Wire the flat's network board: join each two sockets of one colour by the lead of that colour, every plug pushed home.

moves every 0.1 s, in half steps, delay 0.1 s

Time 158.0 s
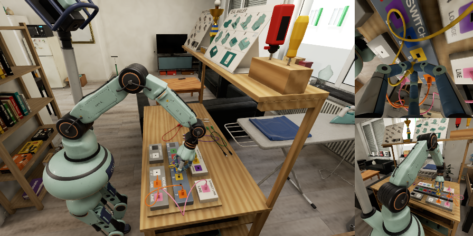C530 R509668403470594487569512428009t500485645i506504642m486508646e463551414

R500512500498494499500
R500512500498496500500
R500512500
R500510500
R500510500
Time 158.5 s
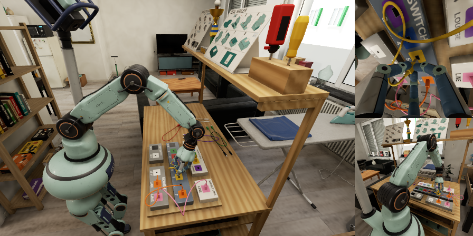C530 R509672403470594484572511431009t500485645i506504642m486508646e464553415

R500510500
R500508500
R500506500
R500508500i498499499m507491495
R500500500t500509495i496498497m510490493
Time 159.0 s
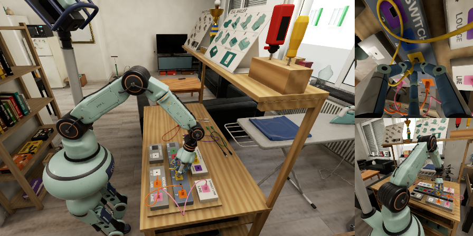C530 R509673403470594484572511431009t500485645i506504642m486508646e465554415

Rt500510495i495497497m511489493
hold
Ri498499499
hold
hold
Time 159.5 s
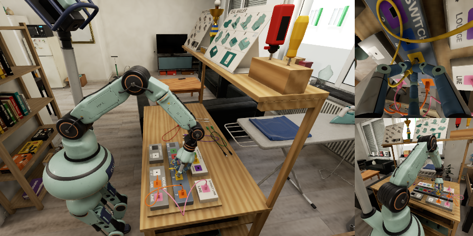C530 R509673403470594484572511431007t500485645i504502641m487508645e464553415

hold
R498500499
hold
hold
R498500500
hold
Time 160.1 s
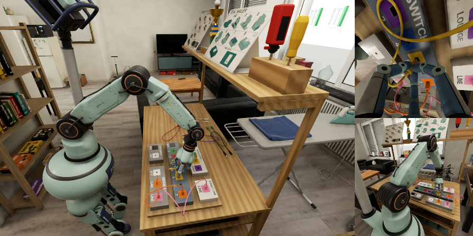C530 R509673402470594484572511431007t500485645i504502641m487508645e464553415

Rt500512494i496497497m512487491
R502504500t500515492i492495494m515485488
R502508500501500498500m516484488
R504510501501502496500t500517491i492495495m516484488
R506508501503502495500t500519489i490494493m519483485
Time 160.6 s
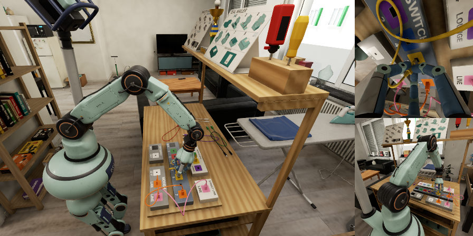C530 R509674403472595484571510431005t500485645i503501640m488507644e464553415

R510508500503502495500t500522487i488493491m521481483
R510508500503502493500t500523486i488492490m522481482
Ri488493491
R504508499501502498500i490494492
hold
